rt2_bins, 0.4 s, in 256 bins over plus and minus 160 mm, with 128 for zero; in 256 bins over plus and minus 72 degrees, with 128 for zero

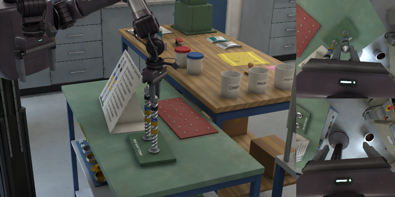R 397 -200 467, 0 0 -100, 0 -100 0, 110. L 543 230 266, 1 0 -100, 9 -100 0, 27. Base. Camera 1398 -1026 924, -53 75 -40, 82 58 0

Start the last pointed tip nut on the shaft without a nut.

0 128 128 128 128 128 128 0 128 128 128 128 128 46 255 128 128 128
